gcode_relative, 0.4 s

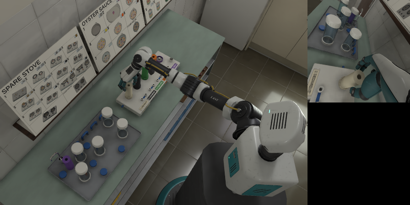R 507 -540 148, -1 1 -100, 81 59 0, 51, tips 15 14 124, 24 80 126, 6 80 125, -10 40 65, -22 40 56. Base. Camera 437 354 1485, -5 -51 -86, -100 -3 8

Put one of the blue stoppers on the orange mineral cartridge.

G91 G1 X4.8 Y21.9 Z29.2 A0.1 B0.0 C1.0 S50.9
M100 (ring) 0.0 -0.1 0.9
M100 (little) 0.0 -0.6 2.7
